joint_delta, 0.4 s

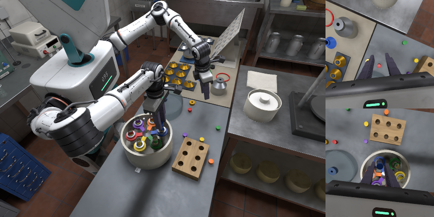R joints 123 24 -106 109 114 -80 89, 392 -63 1044, 7 -1 -100, -17 -98 0, 33. L joints 120 29 -123 86 106 -72 73, 561 200 1002, 18 8 -98, 40 -92 0, 39. Torso joints 367. Base. Camera 537 -521 1654, -19 65 -73, 97 23 -4

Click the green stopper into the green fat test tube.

R519543511492522461489506 L470462514450501503469500 B500500500
